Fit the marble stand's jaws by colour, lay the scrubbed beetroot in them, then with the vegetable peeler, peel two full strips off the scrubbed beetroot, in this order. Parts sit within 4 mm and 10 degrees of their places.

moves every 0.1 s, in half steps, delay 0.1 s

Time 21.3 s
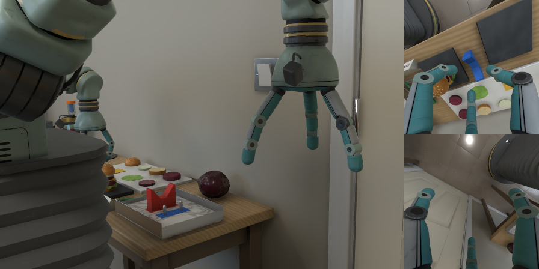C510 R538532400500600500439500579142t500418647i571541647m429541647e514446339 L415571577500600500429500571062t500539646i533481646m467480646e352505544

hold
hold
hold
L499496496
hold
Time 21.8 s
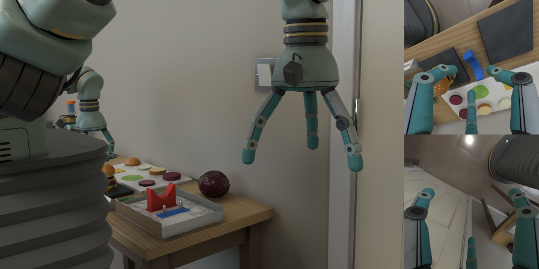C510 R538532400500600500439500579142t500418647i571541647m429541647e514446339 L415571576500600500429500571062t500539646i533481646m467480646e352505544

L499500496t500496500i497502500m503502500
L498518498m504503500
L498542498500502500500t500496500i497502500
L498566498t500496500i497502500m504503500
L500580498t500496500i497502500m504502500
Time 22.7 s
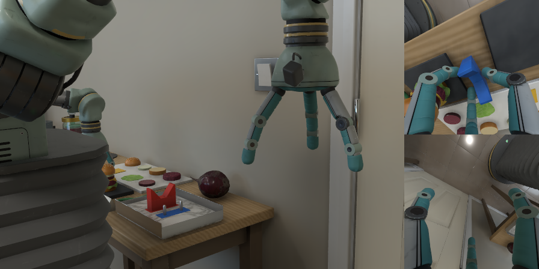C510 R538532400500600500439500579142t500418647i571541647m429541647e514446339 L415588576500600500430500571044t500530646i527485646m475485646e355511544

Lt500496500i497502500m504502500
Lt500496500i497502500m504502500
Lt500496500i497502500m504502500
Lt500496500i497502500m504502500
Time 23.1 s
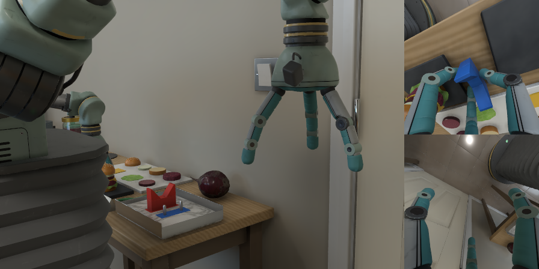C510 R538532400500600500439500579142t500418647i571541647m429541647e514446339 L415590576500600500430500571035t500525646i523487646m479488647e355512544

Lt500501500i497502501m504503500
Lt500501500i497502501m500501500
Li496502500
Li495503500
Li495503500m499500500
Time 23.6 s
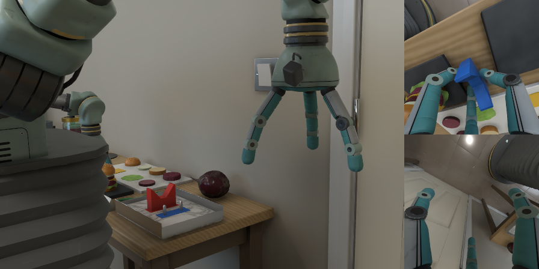C510 R538532400500600500439500579142t500418647i571541647m429541647e514446339 L415590576500600500430500571031t500525647i520489647m481489647e355512544

L500494498i495503500
L500478498i494504499
L500454498t500495499i494504497m506503498
L499420496t500488496i488508493m513508494
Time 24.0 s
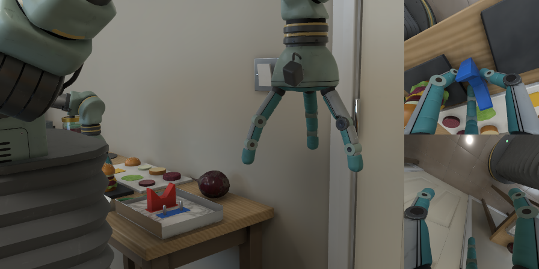C510 R538532400500600500439500579142t500418647i571541647m429541647e514446339 L415588576500600500430500571028t500526647i515491647m480489647e354511544

L503394493t500482492i483511488m519511489
L518384478t500482492i484512489m515510491
L536390457500502500500t500481491i488513491m510510494
L558420432i493514494m505510497
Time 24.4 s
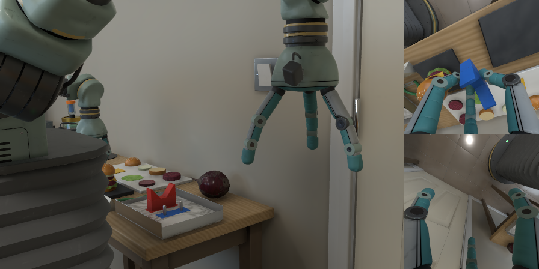C510 R538532400500600500439500579142t500418647i571541647m429541647e514446339 L417572575500600500430500571015t500524646i506491643m492491642e353505545

L573450414500504500500t500482492i494515494m504511496
L585476403500506500500i495516494e561498517
L588488400500506500500e569504517
L588494398500506500500i496516494m503512496e580502517
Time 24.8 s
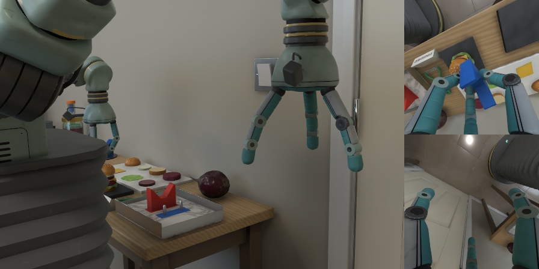C510 R538532400500600500439500579142t500418647i571541647m429541647e514446339 L427564563500600501431500573015t500524647i507492644m492492643e358504546

L587498396e583514514
L587496396500504498500e593510512
L587496396500504498500t500481491i497517494m502512496e600512508
L588498398500506498500m501512497e603516504
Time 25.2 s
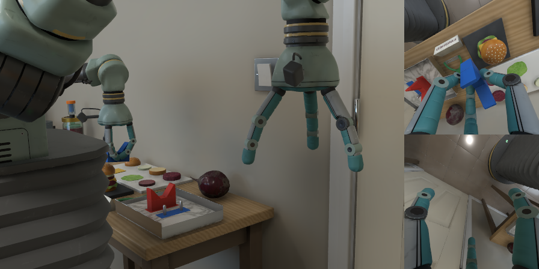C510 R538532400500600500439500579142t500418647i571541647m429541647e514446339 L444563543500600501434500575015t500525647i507492644m492492643e376506549

L588496398e614518497
L588496398500504500500t500480491i498517494m500511497e617514492
L586498399500504500500
L586496399i498516495m499512497
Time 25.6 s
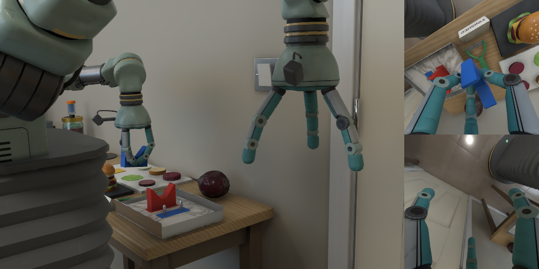C510 R538532400500600500439500579142t500418647i571541647m429541647e514446339 L457563528501600501436500576015t500525647i507493644m491493643e390508548

L586498401500504498500
L584504401500504498500
L579516406500506498500
L565534422t500479490m499512497
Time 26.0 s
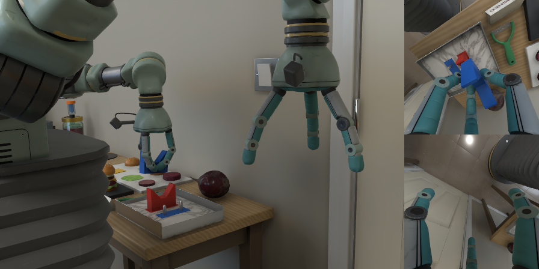C510 R538532400500600500439500579142t500418647i571541647m429541647e514446339 L472563511501600501437500578015t500526647i507493644m491494643e410510544

L549550442500504498500
L527556465
L513552483500502500500
L503534495
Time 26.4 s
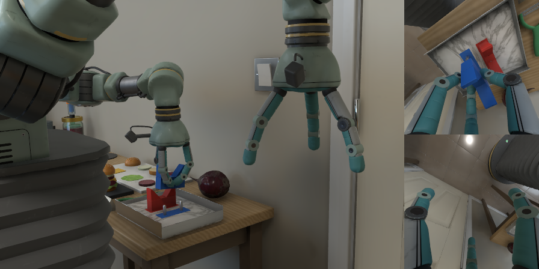C510 R538532400500600500439500579142t500418647i571541647m429541647e514446339 L482571499501600501439500579015t500526647i507493644m491494644e423515538

hold
hold
hold
hold
hold
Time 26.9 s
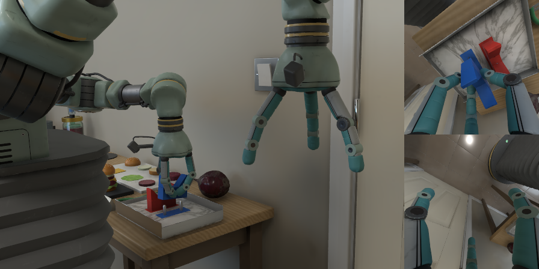C510 R538532400500600500439500579142t500418647i571541647m429541647e514446339 L483576498501600501440500580015t500526647i507493644m491494644e424518536

L496498501
L495498503
hold
hold
hold
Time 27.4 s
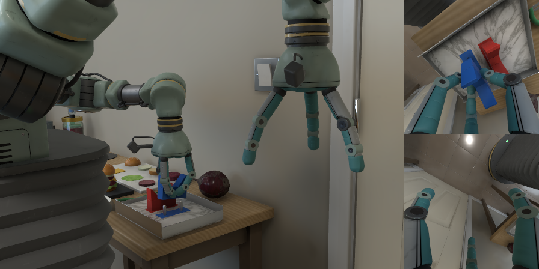C510 R538532400500600500439500579142t500418647i571541647m429541647e514446339 L483576499501600501440500580015t500526647i507493644m491494644e423518537

hold
L497498497503502497500
L497500495509502494500
L494500493514504491500
L494502493518506488500
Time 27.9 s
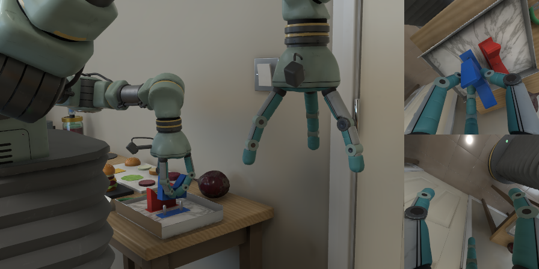C510 R538532400500600500439500579142t500418647i571541647m429541647e514446339 L483576498503600504440499580015t500526647i507493644m491494644e423518537

L494502493518506488500
L495502495514504491500
L497506497509502494500
L498512498
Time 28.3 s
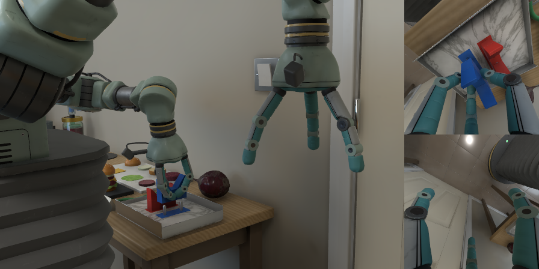C510 R538532400500600500439500579142t500418647i571541647m429541647e514446339 L482577498509599513443495582015t500526647i507493644m491494644e424518536

L498520498
L496524501
L496528501
L496528501
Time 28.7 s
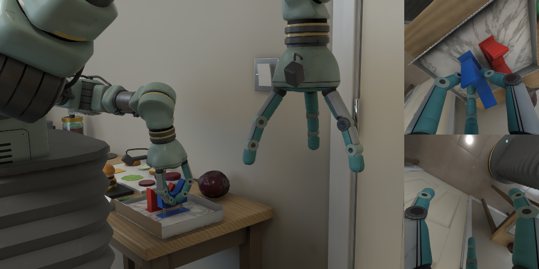C510 R538532400500600500439500579142t500418647i571541647m429541647e514446339 L482581497510598514443494582015t500526647i507493644m491494644e424521536

L496524501
L496518501
L496510501
hold
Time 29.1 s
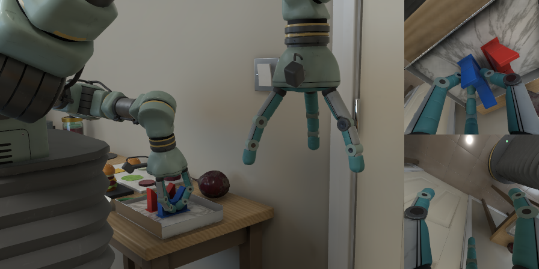C510 R538532400500600500439500579142t500418647i571541647m429541647e514446339 L482585497510599514443494582015t500526647i507493644m491494644e423523535

L498500500
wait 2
L496496501t500483493i497508496m502505498
L496492501t500494498i500504499m500503499
Lt500501500i501500500m499500500
Lt500503500i502500500m498500500
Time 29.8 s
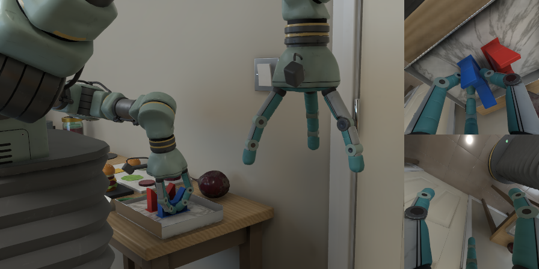C510 R538532400500600500439500579142t500418647i571541647m429541647e514446339 L482585498510599514443494582016t500526647i507492644m491493644e423523535

Lt500503500i503499500m497499500
Lt500504500i504499500m496499500
Lt500506500i517493502m486494502
Lt500502500i520493502
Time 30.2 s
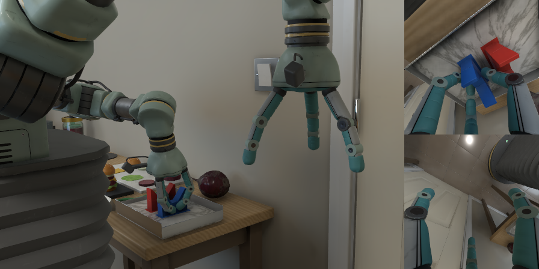C510 R538532400500600500439500579142t500418647i571541647m429541647e514446339 L482584498510599514443494582024t500531647i510490644m487491644e423523535

Lt500498499i514495501m490495502
Lt500499499i507497500m493496501
hold
Lt500501500
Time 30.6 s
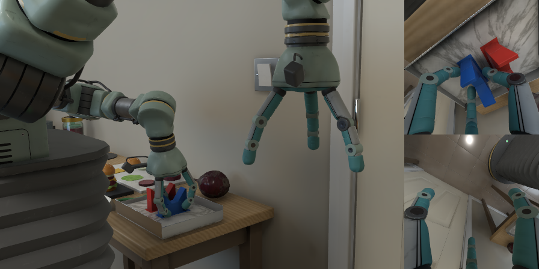C510 R538532400500600500439500579142t500418647i571541647m429541647e514446339 L482584498510599514443494582044t500531646i527484646m475486646e423523535

Li500500501
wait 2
L498480500
L501458504t500505501i504498500m496498501
L507430515t500513500i512494499m488493500
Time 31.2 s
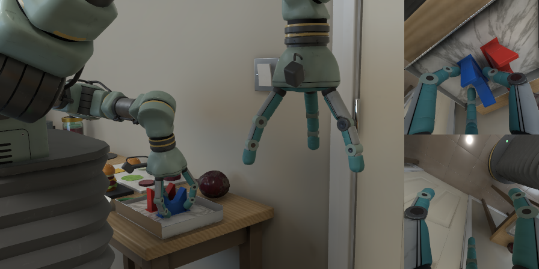C510 R538532400500600500439500579142t500418647i571541647m429541647e514446339 L482584498510599514443494582048t500532646i527484647m473484646e423523536

L513418530t500520500i518490500m482490500
L524424550498504500500t500524500i522488500m478488500
L534440568498508500500
L541464581498510500500
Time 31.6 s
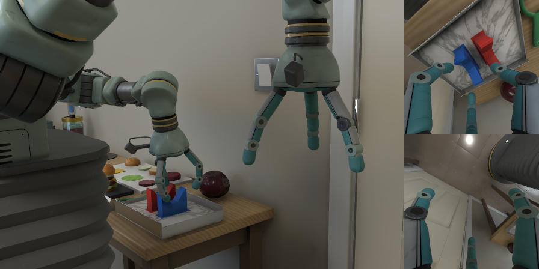C510 R538532400500600500439500579142t500418647i571541647m429541647e514446339 L485571503510599513443495582094t500556647i547473647m453473647e423513538

L546480586498510500500
L546490588498508500500
L546492588498508500500
L546492588498508498500
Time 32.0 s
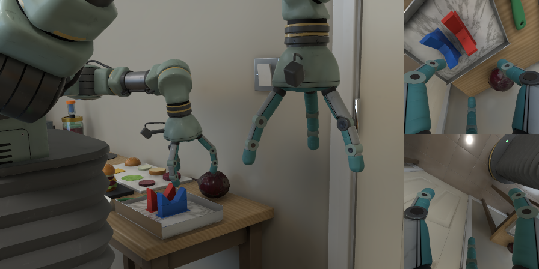C510 R538532400500600500439500579142t500418647i571541647m429541647e514446339 L493567516510599512448495585106t500561647i553470647m447470647e423510539

L546494588498510498500
L544494588
L544496586500508500500
L537494574500508500500
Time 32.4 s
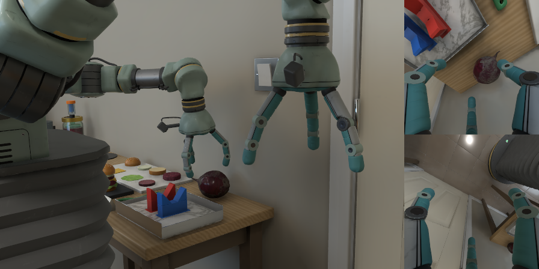C510 R538532400500600500439500579142t500418647i571541647m429541647e514446339 L501567531511599509452497588106t500561647i553470647m447470647e425508537

L529496555
L515494531
L505496513
hold
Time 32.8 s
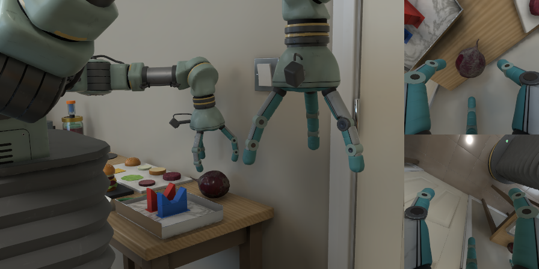C510 R538532400500600500439500579142t500418647i571541647m429541647e514446339 L508566542510599508456497590106t500561647i553470647m447470647e430507535

hold
hold
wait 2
L496518499
L496538499t500493500i497501500m503501500
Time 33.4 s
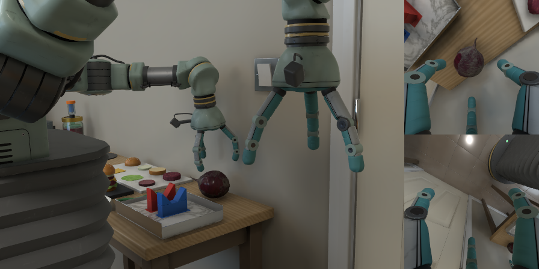C510 R538532400500600500439500579142t500418647i571541647m429541647e514446339 L508566542511599509455497589106t500561647i553470647m447470647e430507535

L496564499i496502500m504502500
L498576500i496502500
L498574500t500499500i496502500m504502500
L498562500i496502500m504502500
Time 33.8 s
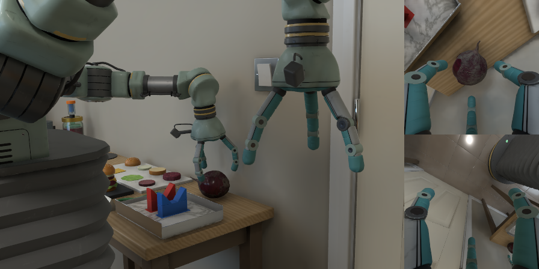C510 R538532400500600500439500579142t500418647i571541647m429541647e514446339 L507577542511599509455497589096t500554647i549472647m451472647e431515533

L498536498t500499500i496502500m504502500
Lt500498500i496502500m504502500
Lt500497500i496502500m504502500
Li496502500m504502500
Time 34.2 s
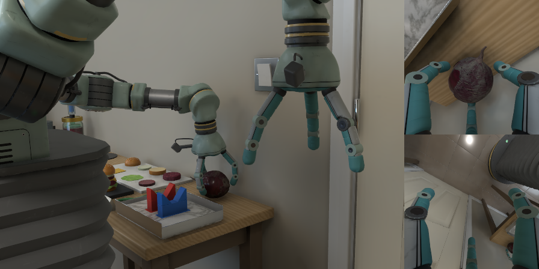C510 R538532400500600500439500579142t500418647i571541647m429541647e514446339 L508584542511599509455497589090t500554647i545474647m455474647e431517532

Lt500497500i496502500m504503500
Lt500496500i496503500m504503500
Lt500496500i496503500m500500499
Lt500495500i500500499m499499500
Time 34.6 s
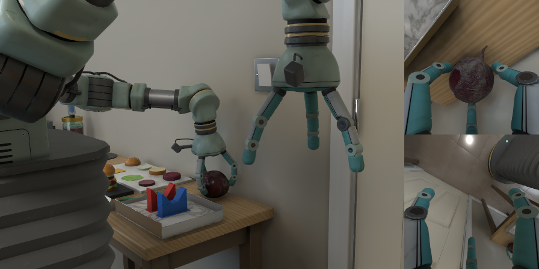C510 R538532400500600500439500579142t500418647i571541647m429541647e514446339 L508584542511599509455497589081t500549647i542476647m458476647e431517532

Lt500495500i500499500
Lt500497500i495502500m505503500
Lt500494498i487508498m512507498
Lt500489498i481512496m519511497
Lt500487497i481512495m519510496
L496486499t500487498m518508497
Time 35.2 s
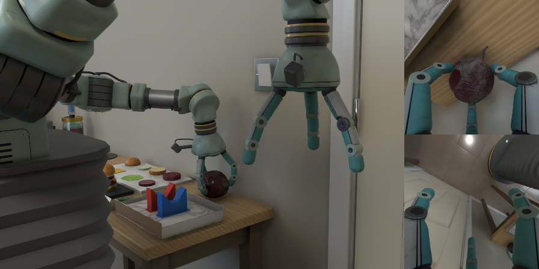C510 R538532400500600500439500579142t500418647i571541647m429541647e514446339 L508584542511599509455497589077t500547646i540478646m459477646e431518532

L496470499i481510496
L492442494
L486414485i482510496
L475406469499508496500
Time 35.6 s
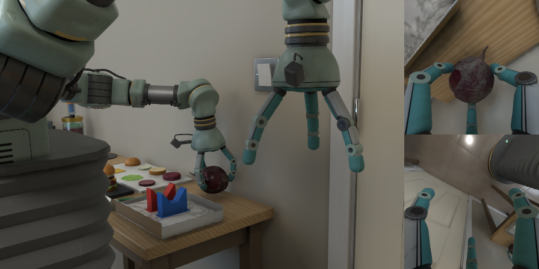C510 R538532400500600500439500579142t500418647i571541647m429541647e514446339 L507577541511599509455497589077t500546646i540478646m459477647e430513534

L462414457502520489500
L448436444503530485500
L440454435504536481500
L434470425502538481500
